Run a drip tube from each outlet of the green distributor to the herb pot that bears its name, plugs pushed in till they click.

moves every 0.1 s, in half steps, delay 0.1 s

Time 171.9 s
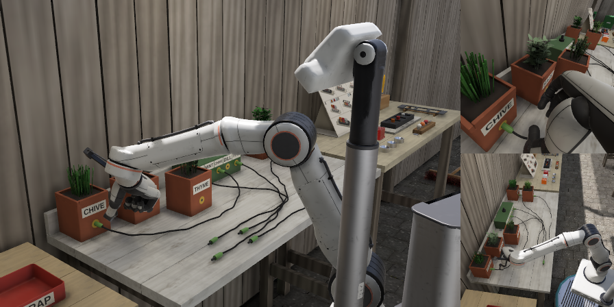C519 R425662583458589519540500592022t524536655i524598657m509562605r486557593l470556585e538581506

R570496505500462500500
R571496506500462500500
R569498506500464500500
R567500507498464501500
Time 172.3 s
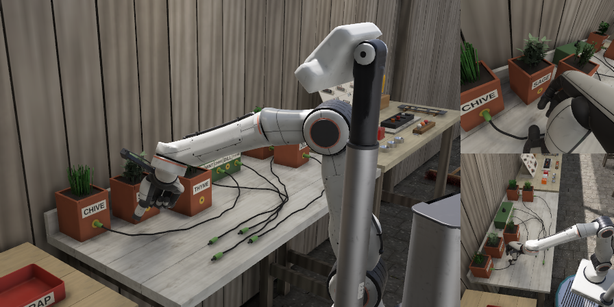C519 R440662583455589506512499599022t524536655i524598657m509562605r486557593l470556585e558574502

R566502505498466501500
R557502506500470500500
R550502505500472500500
R543502505500476500500
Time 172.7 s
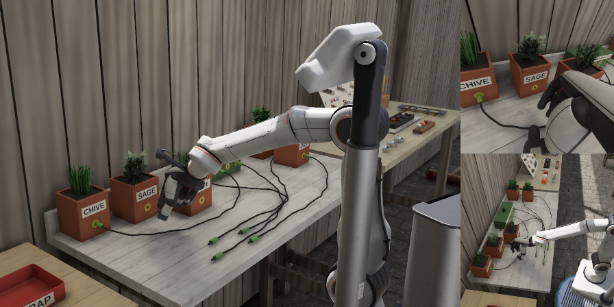C519 R453662584455589494486500599022t524536655i524598657m509562605r486557593l470556585e570572497

R540504504500478500500
R536504502499480498500
R536504502499480498500
R537504503500480500500
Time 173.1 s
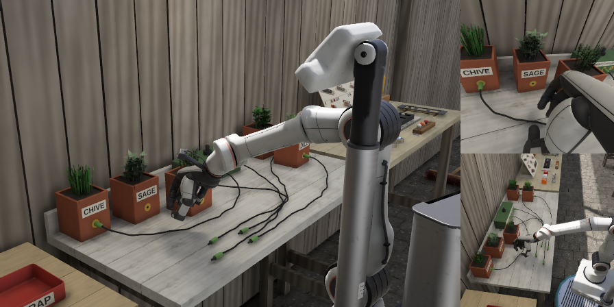C519 R463664584457589485468500595022t524536655i524598657m509562605r486557593l470556585e574572495

R537504503500478500500
R539506502500476500500
R546508503500472500500
R551512504500470500500
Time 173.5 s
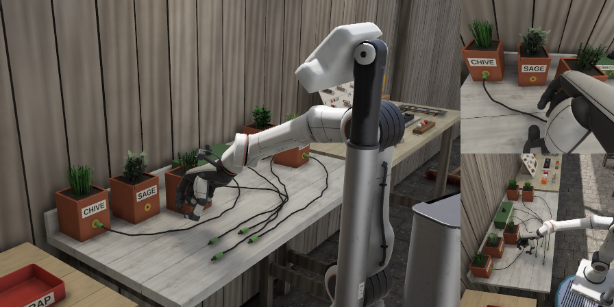C519 R470665585460589480455500589022t524536655i524598657m509562605r486557593l470556585e574572494

R557514506500466500500
R561516505500462500500
R564518506498462501500
R564522506498462501500
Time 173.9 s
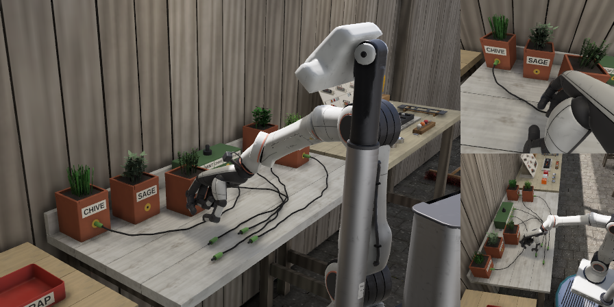C519 R484668585467589470432499573022t524536655i524598657m509562605r486557593l470556585e572572499

R566526505500460500500
R550520502499470498500
R523510500499486498500
hold
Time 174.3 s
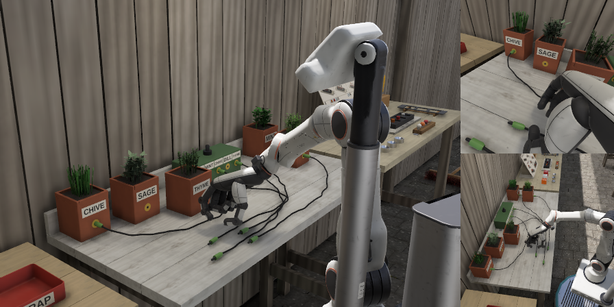C519 R495673586473589463417499556022t524536655i524598657m509562605r486557593l470556585e571573506

R502500499499498498500
hold
Ri500499500
R496510486t500505500i500495500
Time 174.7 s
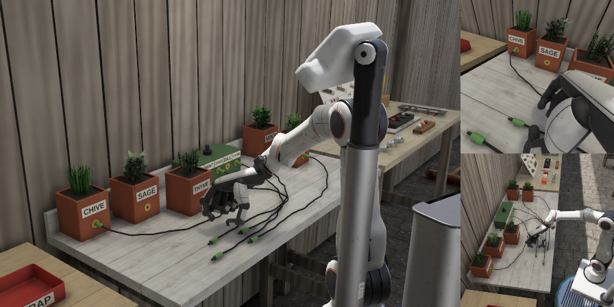C519 R496673586475589462416499554022t524536655i524598657m509562605r486557593l470556585e570573507

R488528468501502502500i500495500
R485538460502502503500i500495500
R487538463t500502500
R493532476502500503500
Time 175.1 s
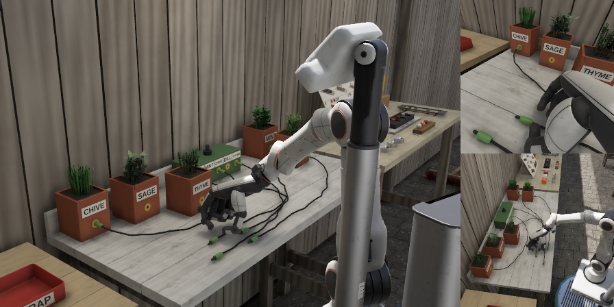C519 R494678580474589463416498555015t524540655i524593657m509562605r486557593l470556585e571573505

R498526489t500503498i501493497m500500498r500500499l500500498
R502518499t501500500i500500499m499500500r500500501l500499500
Rt500500501m500500501l500500501
R500504500l500500501
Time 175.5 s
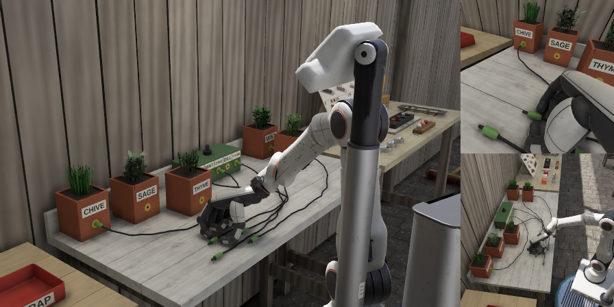C519 R493683577473589464416497555011t526543653i525588655m509561604r486557593l470555584e570573506

Rt498500502i500501501
Rt497499502
Rt498504501i500496500
R499504498i500495500
Ri501495500
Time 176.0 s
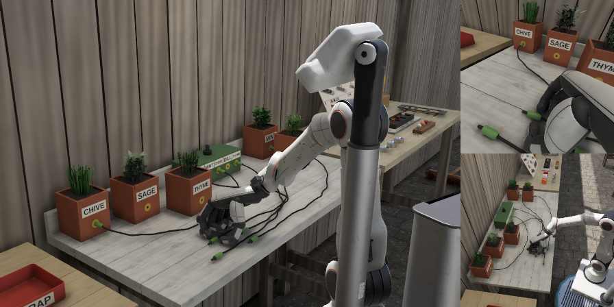C519 R493683578473589463417497555012t526543654i525591657m509561606r486557594l470555585e570573505

Ri501495500
Rt499502500i501495500
Rt498503500i500495500
Rt498503500i500495500
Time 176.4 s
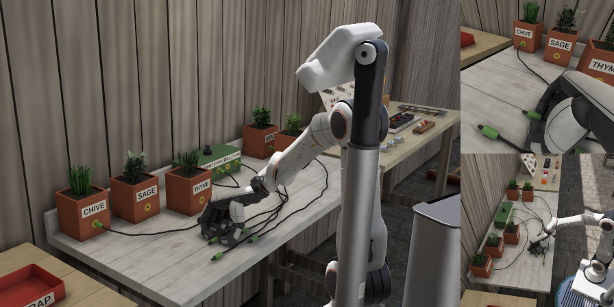C519 R493683577473589464416497555006t526546654i526584657m509561606r486557594l470555585e570573505

Rt498503501i500495500
Rt499504501i501495500
Ri500500499
R500504500t499502499i500498498m500500499r500500499l501500499
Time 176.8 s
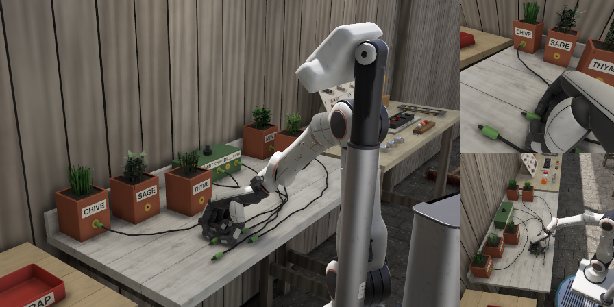C519 R493683577473589464417497555001t526548654i526579657m509561605r486557594l470555585e570573505

Rt499505498i501494497m500500496r500500496l501501497
Rt500508497i502491496m500499495l501501496
R500496500t499508497m500500495r499500496l501501496
R500484500t499509497i501492497m500500495r499500496l501501496
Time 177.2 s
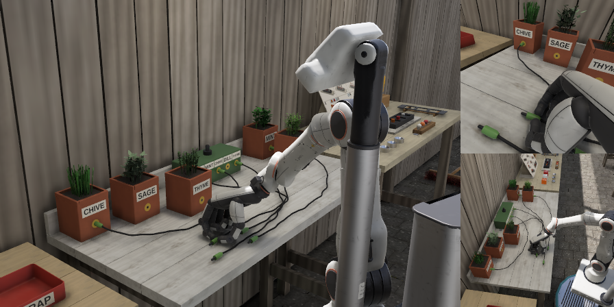C519 R493683577473589464416497555000t526549654i527577656m509561601r486557590l470556581e570573505

R498462501500502500500m500500495r500500496
R497444502499506498500t501506498i501494498m500500496r500501496l500500497
R488444507497516495500i501495498m500500496r500501496l500500497
R479460515495526491500i501495497m500500496r500501496l500501497
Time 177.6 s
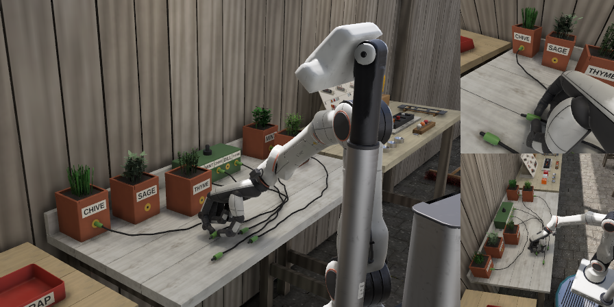C519 R492677578472589464418497557000t524549654i526577657m509561596r486558586l470557578e572573501

R474476518493532488500t501508497i501493496m500501496r500501496l500501497
R471482517493534488500m500501497l500501497
R471484517496534489500t501509496i501492496m500502498r499502498l500501498
R471488517496536489500t502509496m500502498l500501499
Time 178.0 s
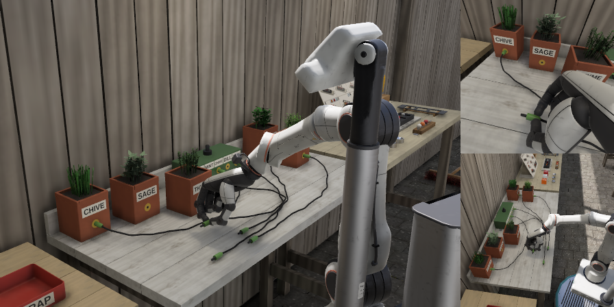C519 R487670581472589465433507574000t525549655i526577657m509562591r486559581l469558573e573572497

R472490519498536489500t502510496i502491496r499502499
R471490517500534488500
R473492516501532490500
R473494516502534492500
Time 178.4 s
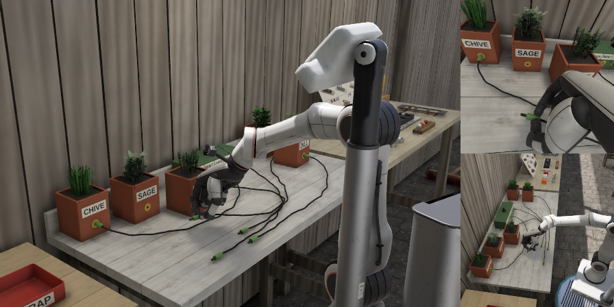C519 R480668586471591471455514588000t525549655i527577657m509564589r485561580l469559572e573572496

R474494515503534493500
R473494516503534493500
R472496515503534493500
R472498515506534494500
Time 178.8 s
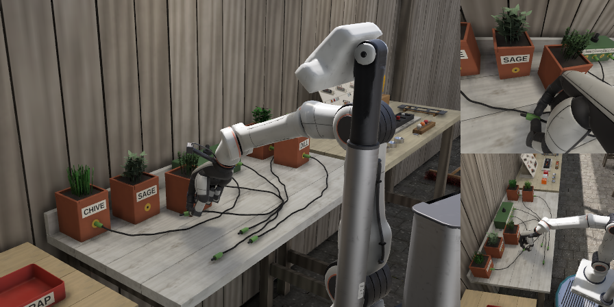C519 R474667590469593479479514597000t525549655i527577657m509564589r485561580l469559572e571572498

R473500516508534498500
R471500517509538499500
R470502516509538499500
R470502516510536501500
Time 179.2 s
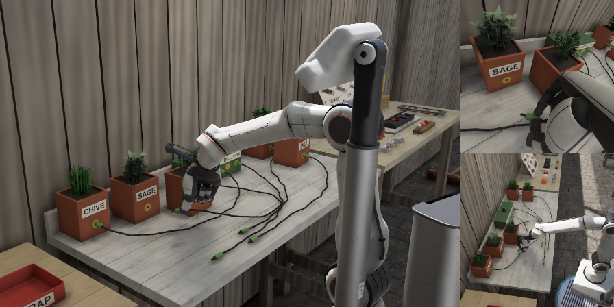C519 R467667594468594492505510599000t525549655i527577657m509564589r485561580l469559572e566573501

R473506516509536504500
R473508516510536505500
R472508515511536507500
R472510515510536508500
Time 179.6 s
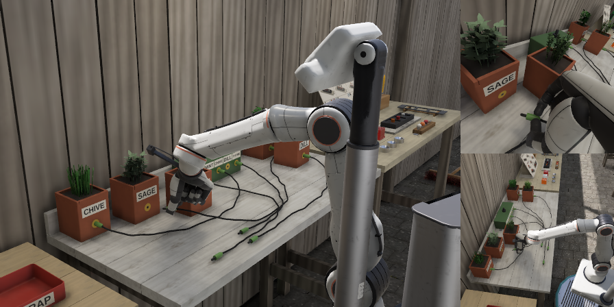C519 R460668599465593508532504595000t525549655i527577657m509564589r485561580l469559572e558575505

R472512515510536508500
R474516515510534508500
R480512510507526508500
R493504504t503511495
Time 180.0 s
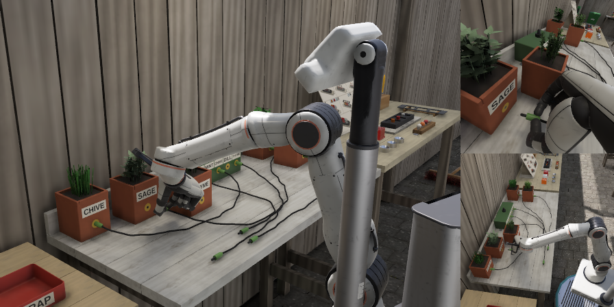C519 R453670603464590524555500583000t525549655i527577657m509564589r485561580l469559572e547578510

hold
R503496501t502509496i501493496r500501499
Rt501506498i500495498
R499500503t501505498i500496498
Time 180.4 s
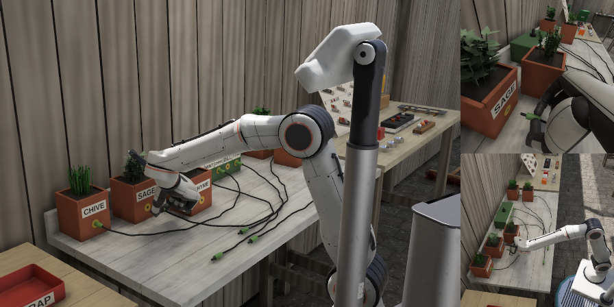C519 R452671604464589527560500580000t526550655i527577657m509564589r485561580l469559572e544579510

R489506513498502497500m500500501r500500501
R478512522495504496500
R477514521495504496500t501506497i501495497
R483506515t501507497i501494496r500500499
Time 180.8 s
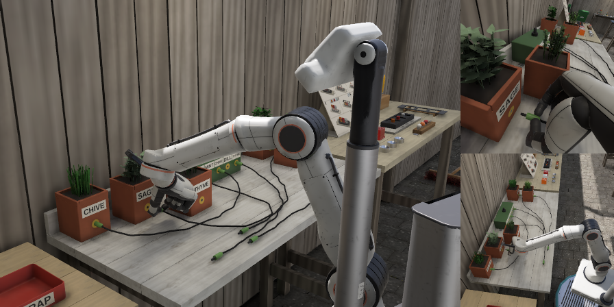C519 R450673607466590526561500579000t526549655i526578658m509564589r486561580l469559572e540581513

R492500507
Rt501505498i501495498
hold
hold
